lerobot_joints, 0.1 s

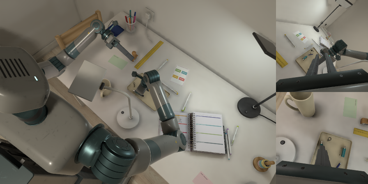R joints 32 24 -49 107 -128 93 -33, 510 -57 32, 0 31 -95, 100 0 0, 0. L joints 32 22 -21 93 -85 84 -1, 591 40 221, -8 -92 -37, -54 -28 80, 26. Torso joints 751. Base. Camera 61 -329 1120, 37 22 -90, 53 -85 1
{"right_j1.pos": 32.1, "right_j2.pos": 24.1, "right_j3.pos": -48.9, "right_j4.pos": 107.0, "right_j5.pos": -128.4, "right_j6.pos": 93.1, "right_j7.pos": -33.2, "right_grip.pos": 0, "left_j1.pos": 32.3, "left_j2.pos": 21.7, "left_j3.pos": -21.4, "left_j4.pos": 93.0, "left_j5.pos": -85.3, "left_j6.pos": 83.9, "left_j7.pos": -0.6, "left_grip.pos": 20, "t1.pos": 751.4, "forward.pos": 0.0, "left.pos": 0.0, "turn_left.pos": 0.0}

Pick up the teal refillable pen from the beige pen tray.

{"right_j1.pos": 32.8, "right_j2.pos": 23.9, "right_j3.pos": -48.9, "right_j4.pos": 105.3, "right_j5.pos": -128.1, "right_j6.pos": 92.7, "right_j7.pos": -34.2, "right_grip.pos": 0, "left_j1.pos": 32.3, "left_j2.pos": 21.8, "left_j3.pos": -21.4, "left_j4.pos": 93.1, "left_j5.pos": -85.3, "left_j6.pos": 83.9, "left_j7.pos": -0.6, "left_grip.pos": 20, "t1.pos": 751.2, "forward.pos": 0.1, "left.pos": 0.0, "turn_left.pos": 0.0}
